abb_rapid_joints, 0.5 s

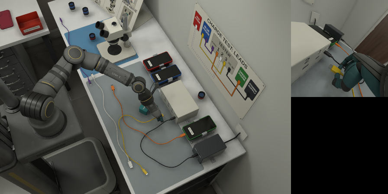R joints -48 89 -67 92 52 34 77, 541 -123 42, 24 -7 -97, -2 -100 7, 6, tips 14 26 90, 15 50 93, 6 38 53. Torso joints 584. Base. Camera 215 -637 1300, 22 45 -87, 90 -43 0
MoveAbsJ [-47.7,89.5,-67.0,92.2,52.2,34.3,76.7], vmax, fine, tool0;
g_MoveTo 5.5;
Set_thumb [13.8,25.6,90.5];
Set_index [15.0,49.7,92.6];
Set_middle [5.7,37.7,52.6];
Set_torso [583.9];
Set_base [0.0,0.0,0.0];

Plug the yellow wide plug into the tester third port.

MoveAbsJ [-41.9,94.3,-71.1,78.9,51.5,41.9,81.4], vmax, fine, tool0;
g_MoveTo 0.0;
Set_thumb [15.9,39.7,83.9];
Set_index [18.3,36.1,84.0];
Set_middle [5.8,37.7,52.5];
Set_base [0.0,0.2,0.0];
